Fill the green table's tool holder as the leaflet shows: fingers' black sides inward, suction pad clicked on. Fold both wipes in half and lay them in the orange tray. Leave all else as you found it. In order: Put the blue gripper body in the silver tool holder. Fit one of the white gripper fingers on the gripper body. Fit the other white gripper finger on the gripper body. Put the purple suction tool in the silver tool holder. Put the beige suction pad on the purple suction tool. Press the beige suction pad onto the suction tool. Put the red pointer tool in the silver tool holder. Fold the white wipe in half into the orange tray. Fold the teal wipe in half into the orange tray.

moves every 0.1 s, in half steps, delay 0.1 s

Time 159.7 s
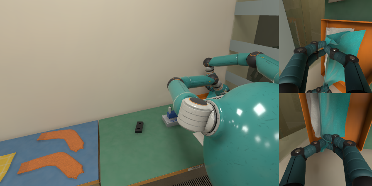C527 R628656543523597506406524477000t500493642i512503645m488506644e660583483 L639657500562577516425564483000t500505642i512494646m488495645e539599455

R513446505502500496500 L510448502493500501500
R531462507502500490500 L531462507494502497500
R542478512503500489500 L544478508
R544490511502500487500 L544488508500500497500
R539498510502500487500 L538496508500500497500
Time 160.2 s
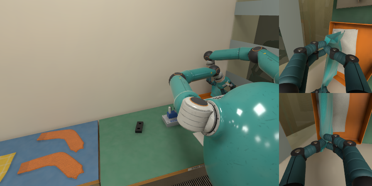C527 R632645544528596507407529478000t500493642i512503645m488506644e661577482 L642645501562578512425563480000t500505642i512494646m488495645e543593455

R532498508502500490500 L531500507502500496500
R518500505 L517500503
R506500503501500499500
R499500501501500499500
L500502500
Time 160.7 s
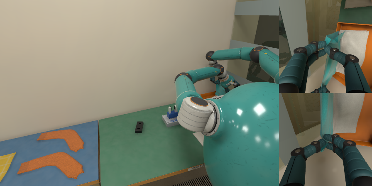C527 R639644546534594508409535478000t500493642i512503645m488506644e662577482 L649644502563577512426564480000t500505642i512494646m488495645e550594455

hold
L501502499
hold
hold
hold
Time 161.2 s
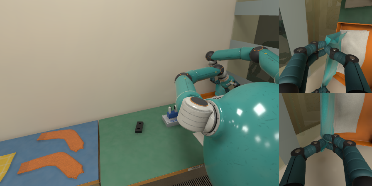C527 R639644546535593509409536479000t500493642i512503645m488506644e662577482 L649644502563576512426564481000t500505642i512494646m488495645e550594455

hold
hold
hold
hold
hold
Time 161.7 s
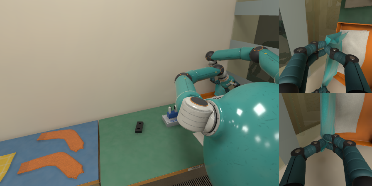C527 R639644546535593509409536479000t500493642i512503645m488506644e662577482 L649645502563576512426564481000t500505642i512494646m488495645e550594455

hold
hold
hold
hold
hold
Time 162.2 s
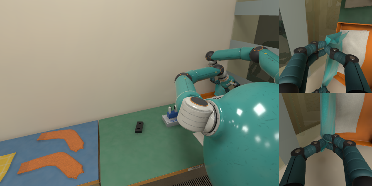C527 R639644546535593509409536479000t500493642i512503645m488506644e662577482 L649645502563576512426564481000t500505642i512494646m488495645e550594455

hold
hold
hold
hold
R506510503 L506512500
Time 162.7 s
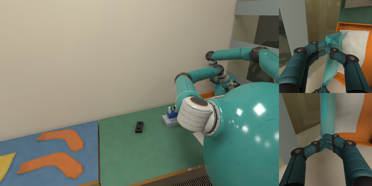C527 R639644546535593509409536479000t500493642i512503645m488506644e662577482 L649645502563576512426564481000t500505642i512494646m488495645e550594455

R508524503 L510524502
R507538502 L506536500500500503500
R497540500500500503500 L497540500500500506500
R476534495497500508500e491512503 L479536495500500508500
R459522492497500511500 L461526490498500510500
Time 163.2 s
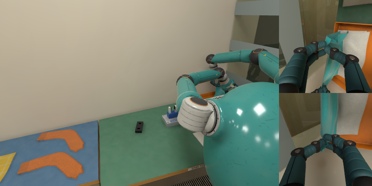C527 R640651546534594508409535479000t500493642i512503645m488506644e663580482 L649651503562578512425563481000t500505642i512494646m488495645e552597454

R452516490498500513500 L451516489498498513500
R451514489498500513500 L451514489498500513500
R454520489498498510500 L455520487498500513500
R458528490497500508500 L456526489497500514500
R462534492498500507500 L462530492498500516500
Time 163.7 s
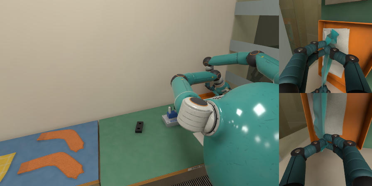C527 R628656543525597506406526478000t500493642i512503645m488506644e659583483 L639656500554583512419555480000t500505642i512494646m488495645e544595455

R463536493500500506500 L468536492500500514500
R471540492498500504500 L473542492498500513500
R476544495 L475546494497500514500
R482542498500500503500 L482542495497500511500
R486538497 L489538497498500510500
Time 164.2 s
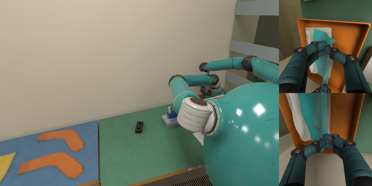C527 R618667541520598505405521478000t500493642i512503645m488506644e654590483 L628667498542590510412543479000t500505642i512494646m488495645e542596455

R490528498e487512498 L492528497498502507500
R493522498e487508498 L494520497500500506500
R497510500 L496512498500500503500
R499506499
hold
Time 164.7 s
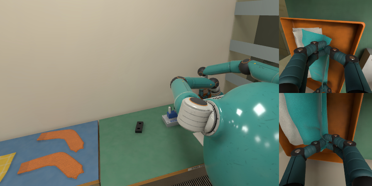C527 R616674540519598505405520478000t500493642i512503645m488506644e651594483 L626674497536593509410538479000t500505642i512494646m488495645e544599455

hold
hold
Ri500484491
R500498500499500501500t500511495i500491495m500492497 Lt500490494i500510494m500509495
Rt500498501i500504500m500503501 Lt500503501i500498499m500497500
Rt500489503i500513501m500511502 Lt500513504i500489501m500488502
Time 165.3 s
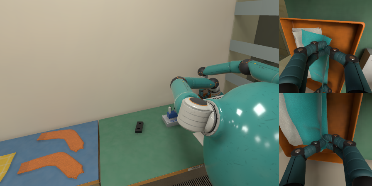C527 R616674540518598504404519478000t500493642i512504645m488506644e651594483 L626674497537593509410538479000t500505642i512494645m488495645e544599455

Rt500487503i500514501m500513502 Lt500515504i500487501m500487502
Rt500490503
R500500500t500496501m500504501 Lt500504501i500495501
Lm500499500
L499498501
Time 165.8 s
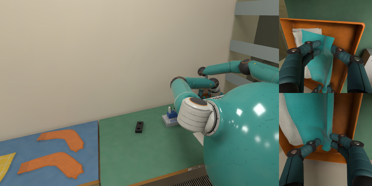C527 R616674540518598504404519478021t500481645i512518646m488518647e651594483 L626674497537593509410538479021t500520646i512481647m488482647e544599455

Li500501500
R497498500 L497496500
R490494498i500499500 L490494498497500503500
R483488497500500503500 L483488497497500506500
R479484495 L479486495498500507500
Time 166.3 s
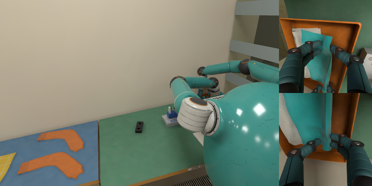C527 R614673540518598504404519477021t500480645i512518646m488518647e650594483 L625673497535593508409536478020t500519646i512482647m488482647e543598455

R479482495500500503500 L478484494498500507500
R478480494 L479480495496500504500
R479474495500500503500 L480472497
R483460497 L485460495497500500500
R489448497 L487448498496500498500
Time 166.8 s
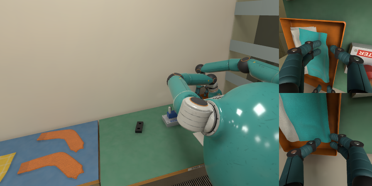C527 R609668539516599504404516477020t500480645i512518646m488518647e649591483 L619668495532595506408532478020t500519646i512482647m488482647e539594455

R496434498500500497500 L493434498494500494500
R500426500e497454497 L500424500493500493500
R504420502500500497500 L506420500493500493500
R510422502500500497500 L507424502495500491500
R511434500500500497500 L510436502
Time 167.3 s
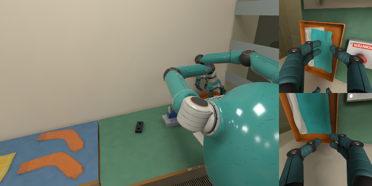C527 R608648539518598505404518477020t500480645i512518646m488518647e649580482 L619648495537593501410536475020t500519646i512482647m488482647e535585455

R508450500 L507450502
R504472502 L504472502
hold
hold
L500500500
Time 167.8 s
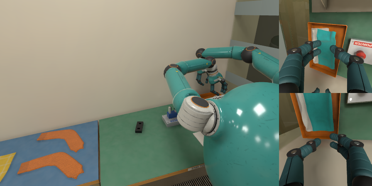C527 R610639539518598505404519477020t500480645i512518646m488518647e650575482 L620640496538592501411537475020t500519646i512482647m488482647e535581455

hold
hold
hold
R500500500
hold
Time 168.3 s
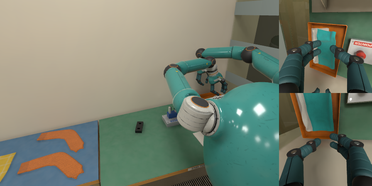C527 R610639539518598505404519477020t500480645i512518646m488518647e650575482 L620639496538592501411537475020t500519646i512482647m488482647e535581455

hold
hold
